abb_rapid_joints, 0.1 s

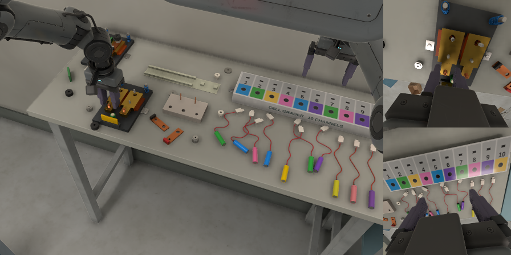R joints -9 2 -14 102 -4 -93 19, 367 -154 185, 0 0 -100, 0 -100 0, 94. L joints -31 37 -3 89 -41 -42 54, 185 417 51, 1 0 -100, 0 -100 0, 30. Torso joints 751. Base. Camera -435 -39 819, 61 20 -77, 33 -94 2
T_ROB_R: MoveAbsJ [-8.8,2.0,-14.4,102.4,-4.0,-93.3,18.6], vmax, fine, tool0;
T_ROB_R: g_MoveTo 94.0;
T_ROB_L: MoveAbsJ [-30.7,37.1,-3.2,88.9,-40.6,-42.1,54.1], vmax, fine, tool0;
T_ROB_L: g_MoveTo 30.3;
Set_torso [750.8];
Set_base [0.0,0.0,0.0];

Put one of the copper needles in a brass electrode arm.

T_ROB_R: MoveAbsJ [-8.8,2.1,-14.4,102.4,-4.0,-93.3,18.6], vmax, fine, tool0;
T_ROB_L: MoveAbsJ [-30.7,36.1,-2.1,95.1,-45.4,-47.3,59.3], vmax, fine, tool0;
Set_base [0.0,0.2,0.0];
